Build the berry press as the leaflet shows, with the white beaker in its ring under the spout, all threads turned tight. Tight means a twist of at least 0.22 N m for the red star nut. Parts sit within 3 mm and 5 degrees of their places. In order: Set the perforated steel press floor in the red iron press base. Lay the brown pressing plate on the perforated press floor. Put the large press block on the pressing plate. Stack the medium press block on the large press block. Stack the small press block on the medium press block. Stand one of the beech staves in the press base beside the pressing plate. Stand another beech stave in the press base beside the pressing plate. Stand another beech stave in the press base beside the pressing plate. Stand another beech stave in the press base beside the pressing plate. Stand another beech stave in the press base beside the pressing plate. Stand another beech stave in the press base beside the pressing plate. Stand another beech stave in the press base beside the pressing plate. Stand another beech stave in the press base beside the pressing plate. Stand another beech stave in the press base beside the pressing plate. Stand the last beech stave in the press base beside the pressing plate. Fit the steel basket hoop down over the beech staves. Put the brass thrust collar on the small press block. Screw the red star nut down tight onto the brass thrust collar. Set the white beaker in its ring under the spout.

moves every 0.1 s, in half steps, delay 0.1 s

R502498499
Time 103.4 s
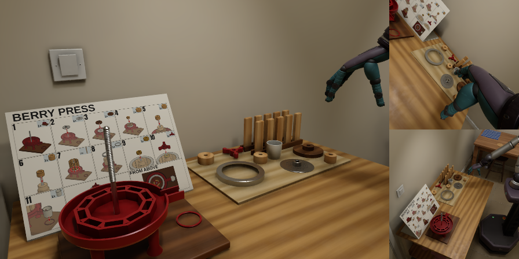C517 R600537425500600500426500567096t515488623i521606624m504606625r487607622l472604602e671424367

B503503500
B510512500
R497500499 B520524500
B529534500
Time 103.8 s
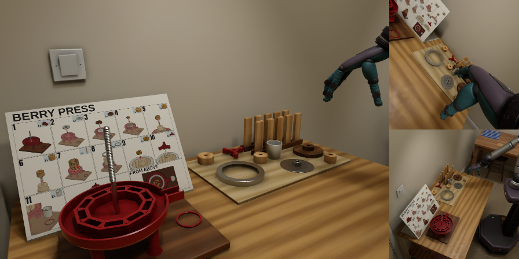C517 R594536424500600500426500567096t515488623i521606624m504606625r487607622l472604602e665424366

B535540500
B537543499
B536543499
B533539500
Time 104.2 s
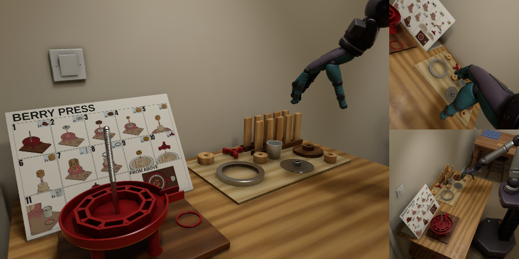C517 R566537420500600500426500567096t515488623i521606624m504606625r487607622l472604602e641424363

B527531500
B518521500
B508510500
hold
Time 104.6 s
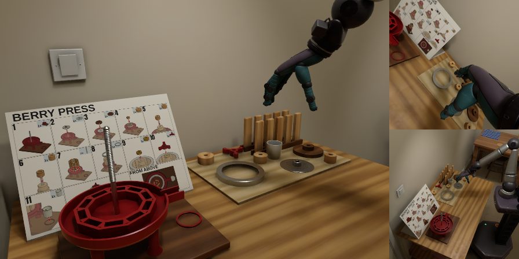C517 R556537419501600500426500567096t515488623i521606624m504606625r487607622l472604602e628424361

hold
hold
hold
hold
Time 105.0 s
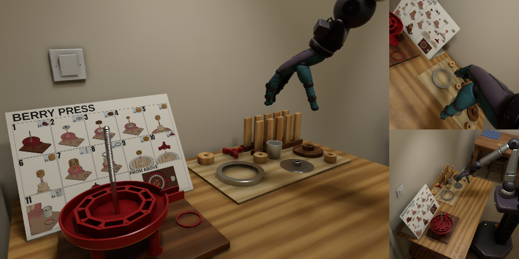C517 R557536419500600500426500567096t515488623i521606624m504606625r487607622l472604602e628424362

hold
hold
R502502499
R502514499e500514500
R501530497e500532500
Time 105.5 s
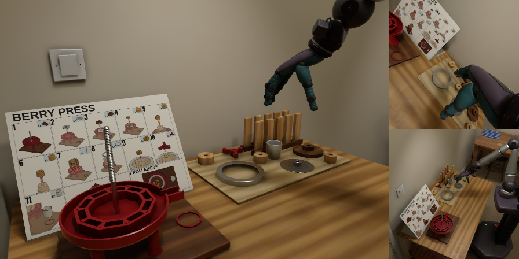C517 R557537419500600500426500567096t515488623i521606624m504606625r487607622l472604602e628424362

R501548497e498546501
R499558498e494552505
R500560500e492552506
R500556500e495552504
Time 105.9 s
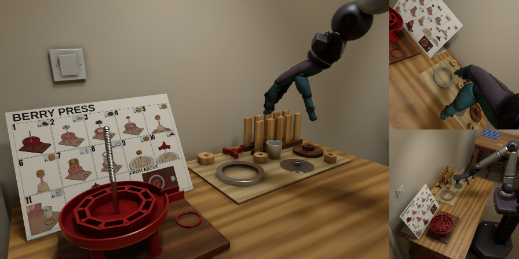C517 R556547419500600500426500567096t515488623i521606624m504606625r487607622l472604602e627433363

R502546499e503550497
R501530497e509544491
hold
hold
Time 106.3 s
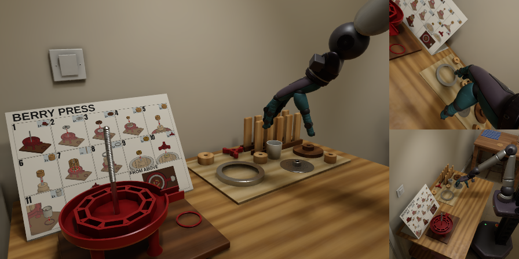C517 R556553419500600500426500567096t515488623i521606624m504606625r487607622l472604602e628441362

hold
hold
hold
Rm500499500
Ri498500500m500485500r500492501l500499501
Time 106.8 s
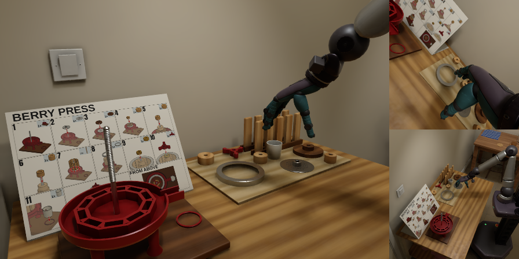C517 R556553419500600500426500567096t515488623i521606624m504606625r487607622l472604602e628441362

Ri496500500m500453485r500462496l502480507
Ri495500500m501444465r502437471l505448499
Rm502456453r502445450l507437472
Ri498500500m502481463r502471451l505457452
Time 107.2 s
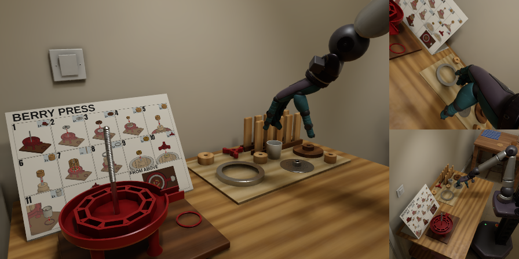C517 R556553419500600500426500567077t515488623i517605624m505554602r488555608l475568608e628441362

Rr501494471
Rl500500481
Rr501501497
R502492499t500511501i499489501m500500499r500501498l501500498
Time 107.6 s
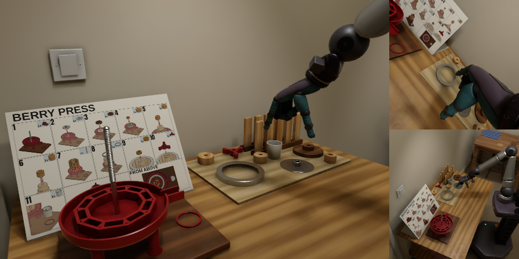C517 R556553419500600500426500567072t515488623i516605624m506544575r490539567l478539562e628441362

R503480501
R506470508499502503500t500513501i500487501
R514468520495504504500t500512500i500487500
R524478537489510509500t500513500i500487500
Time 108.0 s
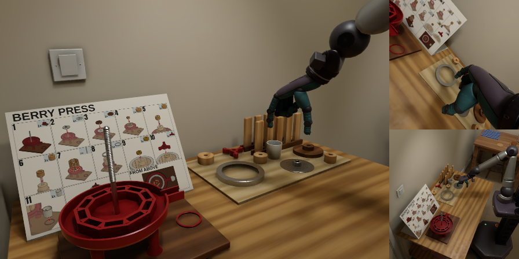C517 R557549420499600499426500568050t515502624i515590625m506544574r490540566l479539560e632441360

R538496559485514516500t500513500i500488500
R548518577481518520500t500511500i500495500
R556540589480520523500t500504500i500495500
R559556594480520523500t500502500
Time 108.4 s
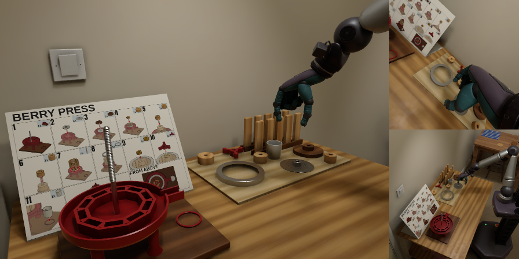C517 R563550430490599491432500573031t515515624i515579625m506544574r490540566l479539560e646452370

R558566592480520524500t500498500i500499500
R556572589482520524500t500508499i501491499m500500499r500500499l500500498
R554578585484520523500t500502500i500499500m500500501r500500501l500500499
R550582580486518522500t500508499i500492499m500500499r500500499l500500499
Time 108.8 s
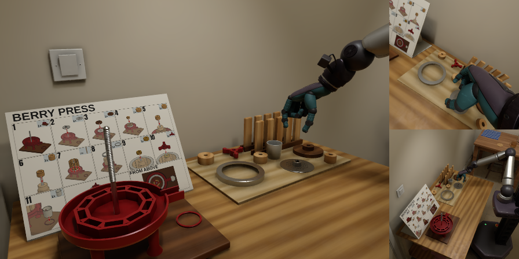C517 R573561447474594481442500581026t515518624i515574625m506544574r490540565l479539559e659473382

R547584573488518521500t500498500i500504500m500500501r500500501l500500501
R541580560489516520500i500503500
R532572545492512517500
R520558528496508511500e521578512
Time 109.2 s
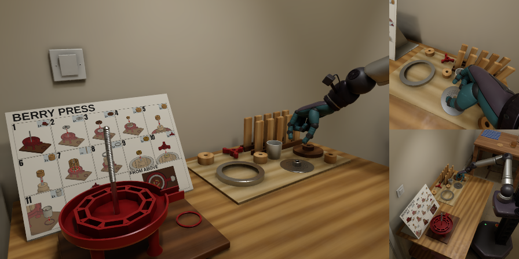C517 R580576459459588476450500587026t515518624i515575625m506544575r490540566l478539560e667494388

R509542516e510552508
R503526507
R501512502500502500500
hold
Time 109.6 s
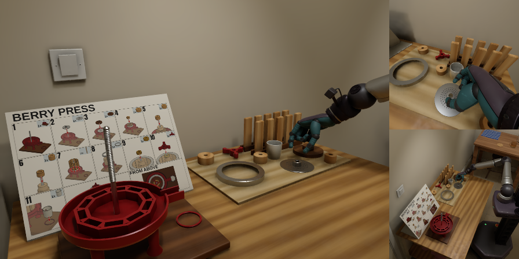C517 R582583462456587476452500588027t515518624i515576625m506544575r490540566l478539560e668501389

hold
hold
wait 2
R500496496
hold
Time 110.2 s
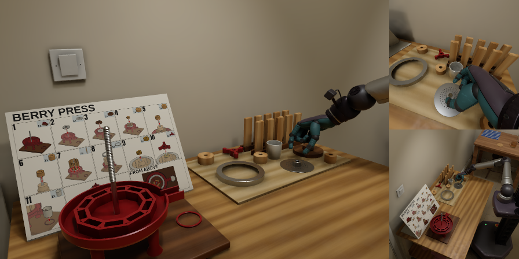C517 R582584462456587476453500588027t515518624i515576625m506544575r490540566l478539560e668500389

hold
hold
R499512498
R499526498
R498544496
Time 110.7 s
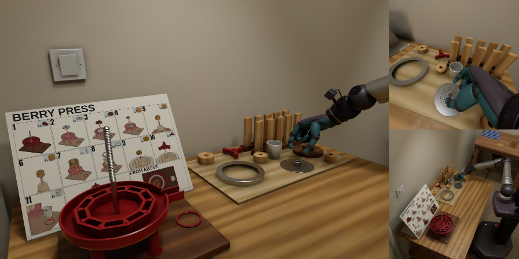C517 R582584462456587477453500588027t515518624i515576625m506544575r490540566l478539560e668501389

R498552496
R498548496
R497538499
R499522498500500500500
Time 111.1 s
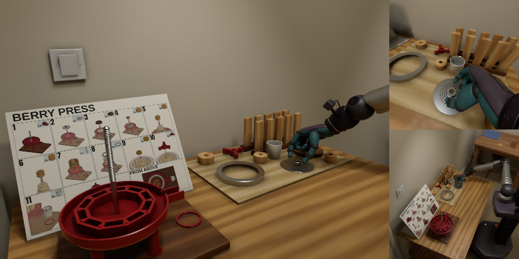C517 R582593462456586476453500588027t515518624i515576625m506544575r490540566l478539560e668507391

R499510498
hold
hold
Rt499505500i500496500
hold
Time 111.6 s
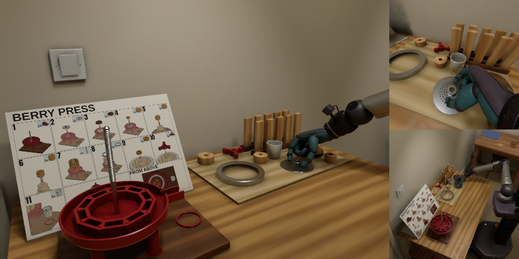C517 R582595462456586476453500588027t516518624i515576625m506544575r490540566l478539560e667508391

hold
Rt499504500i500496500
Rt499504500
Ri500497500
Rt499504500i500496500
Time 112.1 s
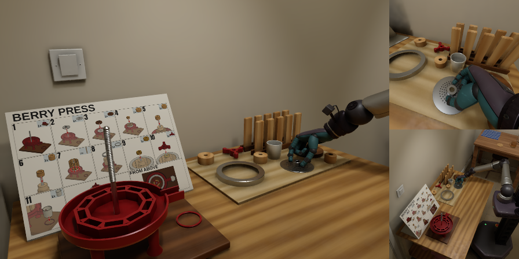C517 R582595462456586476453500588020t516522624i516571625m506544575r490540566l478539560e667508391

hold
Rt498504500i499496500
Rt498504500i499496500
Rt498505500
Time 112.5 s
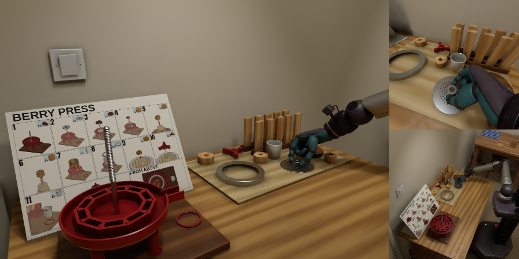C517 R582595462456586476453500588016t516524625i515567625m506544575r490540566l478539560e667508391

Rt499500500i500496500
Ri501495500
Rt499503499i500499500
Rt499511498i501493498m500500498r500500499l501500499
Rt500519495i502487495m500500497r500500497l501500497
Rt501523493i503481493
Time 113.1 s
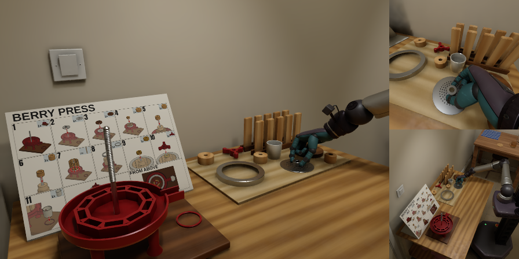C517 R582595462456586476453500588013t517526625i515564625m506544573r490540565l479539559e667508391

Rm500500497r500500497
R499492498m500500497r500500497l501500497
R499478498t500521494m500500497
R492452493500498500500t500518495i502485495m500500497r500500497
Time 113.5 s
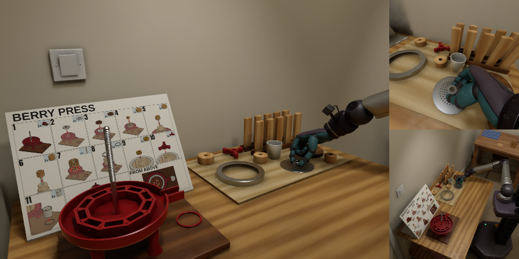C517 R582594462456586476453500588011t515528624i516564625m506544570r490540562l479539555e667507391

R479424483500496500500t502519494i502483494m500500497r500500497l500500498
R459408468500492500500t504520494i503482494m500500497l500500498
R439404453500490500500m500500497r500501497l500500498
R425408442500486500500m500500497l500501498
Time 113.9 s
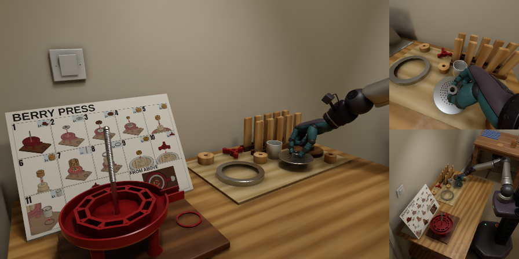C517 R576580458457586475450500586011t515528624i516564625m506544566r490540559l479539553e665495389

R415414435500484500500
R409422432500484500500m500501498r500501499e466436498
R408428428500484500500
R405432427500484500500t504520494r499501499l500501499
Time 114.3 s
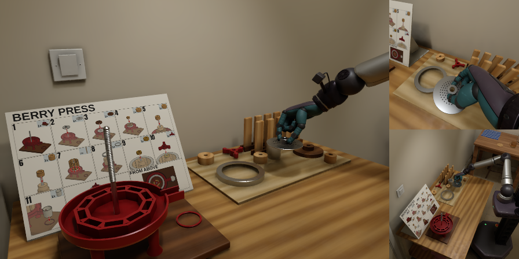C517 R560566446460587471442500581011t515528624i516564625m506545563r490541557l479540552e659483389

R405434427500484500500
R402436426500484500500
R401440424501486502500t504520494r500502499l500501500
R402442422499486503500
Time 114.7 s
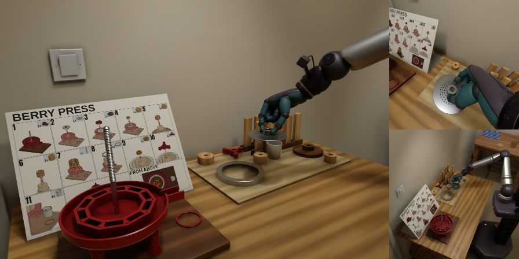C517 R545556435463587467435500576011t515528624i516564625m506545563r490542556l478541551e649472389

R401444422500484500500
R401446424500484500500
R401448422500484500500
R401450422500484500500
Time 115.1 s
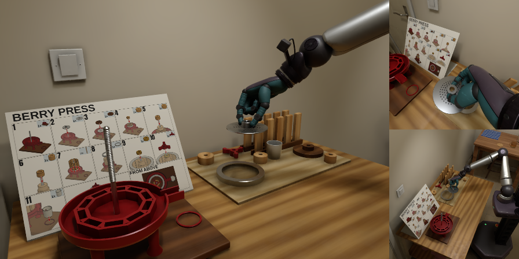C517 R527547422466587464428500570011t516528624i516564625m506545563r490543556l478542551e637463389

R400450421500484500500e428470500
R398452421500484500500e427474498
R398452421501484502500
R398454421501484502500
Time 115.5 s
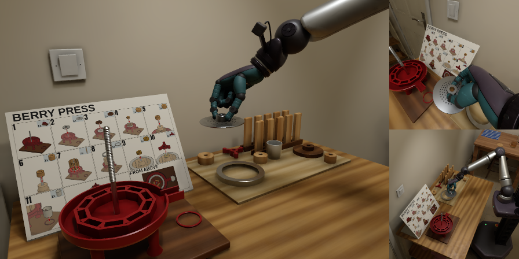C517 R507538406470587460421500561011t516528624i516564625m506545563r490543556l478542551e623458388

R398456421501484502500
R398458421500484500500
R398460421498484501500t504519494
R397462420500484500500
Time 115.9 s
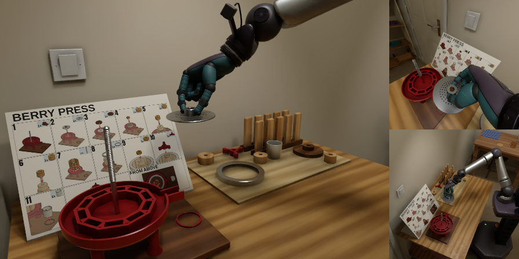C517 R491531394474587458416500554011t516528624i516564625m506545563r490543556l478542551e608455387

R397464420500484500500
R397466420501484502500
R398472421501484502500e408518496
R408482428501484502500
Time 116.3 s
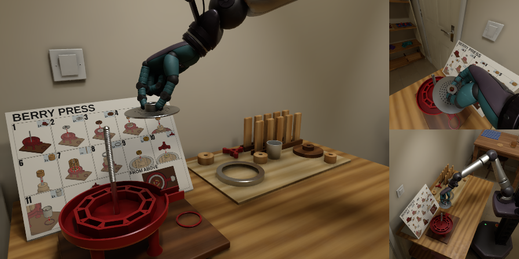C517 R470525378478587455410500544011t517528624i516564625m506545563r490543556l478542551e592456385

R421492439500486500500
R444502455500490500500
R468512473
R487514486501498502500
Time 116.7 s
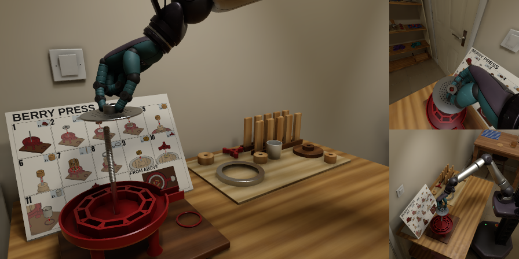C517 R458525369482587454407501537011t517528624i516564625m506545563r490543556l478542551e580460385

hold
R502502499
hold
hold
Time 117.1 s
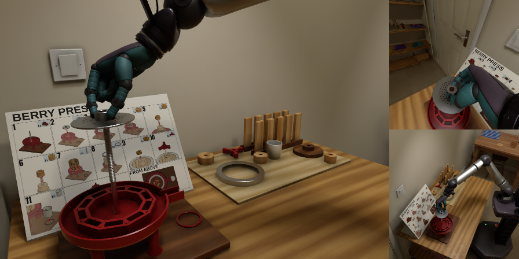C517 R457527369482587454407500537011t517528624i516564625m506545563r490543556l478542551e580460385

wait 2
R505498502
R506498504
hold
R504496500
hold
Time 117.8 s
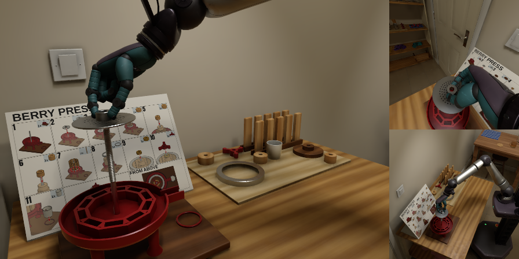C517 R458527369482587454407500537011t517528624i516564625m506545563r490543556l478542551e580460385

hold
R504506500
R505516502501500502500
R505528502
R503534503
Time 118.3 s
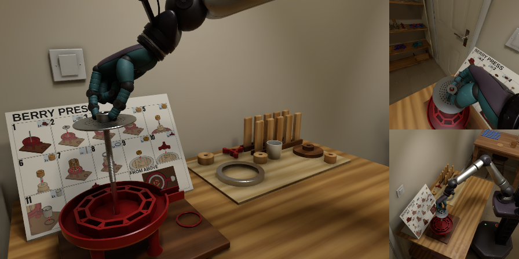C517 R458529369481587454407500537011t517528624i516564625m506545563r490543556l478542551e580461386

R503548501
R502564499
R504576498
R504582498
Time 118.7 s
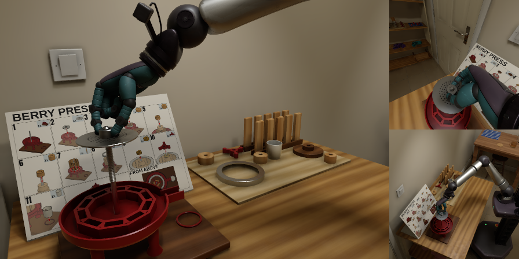C517 R458540369481587454407499537011t518528624i516564625m506545563r490543556l478542551e577465388

R504584500
R503582501
R503582501
R504580500
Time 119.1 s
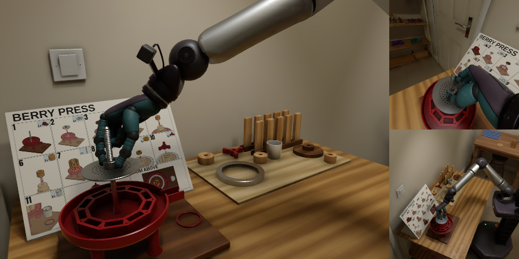C517 R458556370481587454407499537011t518528624i516564625m506545563r490543556l478542551e573471391

R504570498
R502556499
R502538499
R503526501
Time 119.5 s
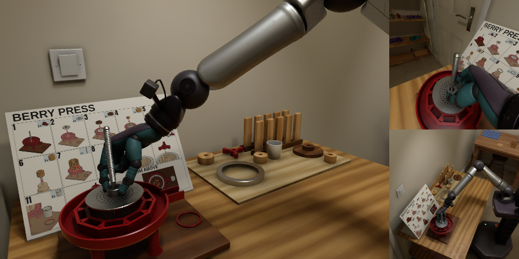C517 R458566369481587454407499537011t518528624i516564625m506545563r490543556l478542551e569476392

hold
hold
hold
R503500501t502514496i502485495
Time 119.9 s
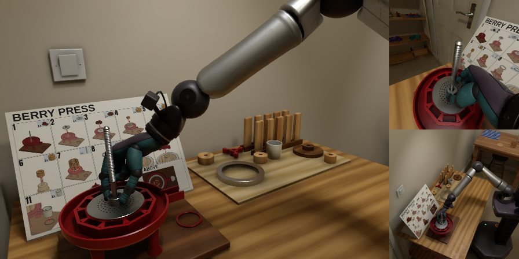C517 R458569369481587454407499537011t518528624i516564625m506545563r490543556l478542551e569477393

Rt500505499i500495499
R502486499t500499500i500501500
R505472502t500497500i500503500
R518466520t500495500i500505500
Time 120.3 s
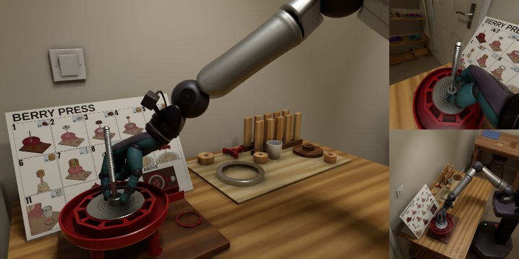C517 R458567370481587454407499537014t518526624i516566625m506545563r490543556l478542551e569476392

R537472542500504500500t499484500i500517500m500499505r500498504l501498503
R561480566498512501500t498486500i499515500m500498507r500499503l501497504
R579484580498518501500m500498508r500498507l500499504
R592488585500520500500m500500506r500499504l500499503
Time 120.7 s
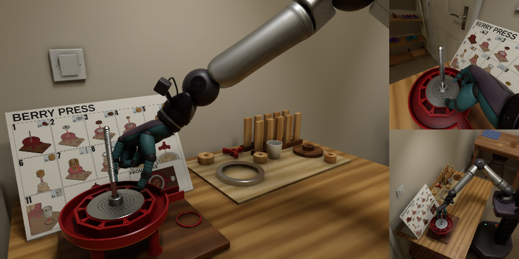C517 R467563380478587455409499543035t516512624i515582625m506543570r490542560l478540554e579473395

R599494587500522500500t499499500m500501504
R601498586500522500500r500500502l500500502
R604500587500522500500r500500502l501500502
R603500585500522500500m500500501r500500502
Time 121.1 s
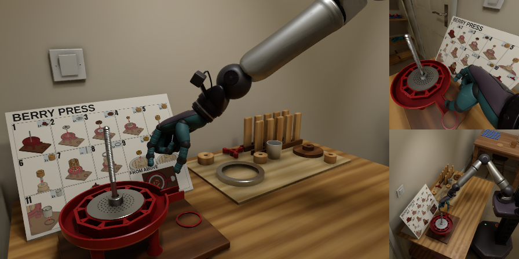C517 R486562397471587459417499556037t515511624i515582625m506544574r490541564l478539557e595469397

R603500585500522500500r500500502l501500502
R602502583500522500500
R604502582500522500500r500499501l500500502
R604504582500522500500r500499501e591510502
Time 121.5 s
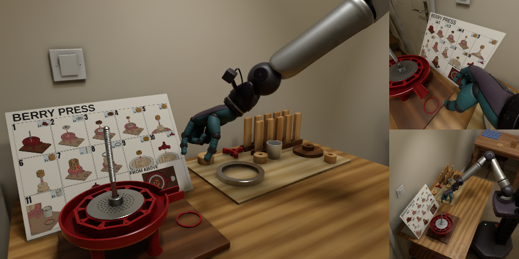C517 R502563410466587463424499565037t515511624i515582625m506544574r490541565l479539559e612468398

R604506582499522498500e590514500
R603506580499522498500e587516498
R605508580500522500500e584516492
R605506580500522500500
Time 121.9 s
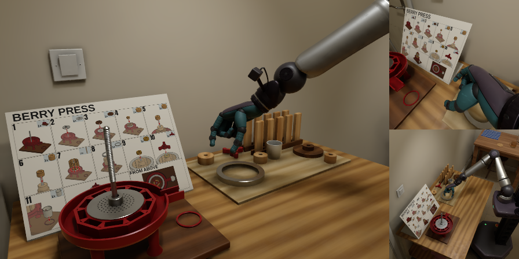C517 R522564427461587468435499576037t515511624i515582625m506544574r490540566l479539560e627470397

R605508580500522500500
R603508580500522500500
R603510580500522500500
R605510580500522500500
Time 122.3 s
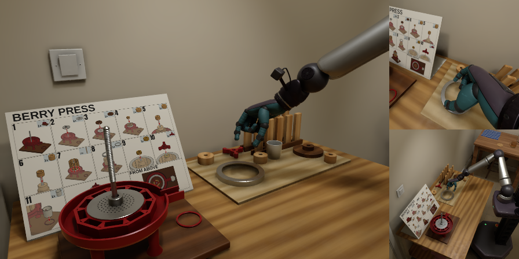C517 R538566440458586473445499584037t515511624i515582625m506544574r490540566l479539560e641474395

R604510578500524500500
R604510578500524500500
R604512578500524500500
R604512578500522500500
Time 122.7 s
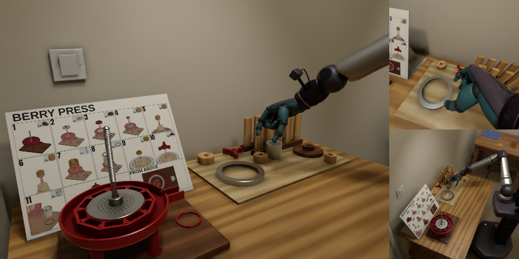C517 R559568457454586480459499591037t515511624i515582625m506544574r490540566l479539560e651479392

R604514578500522500500
R603514576500524500500e540534491
R603516576502524499500e534534493
R603518576501524497500e529534496
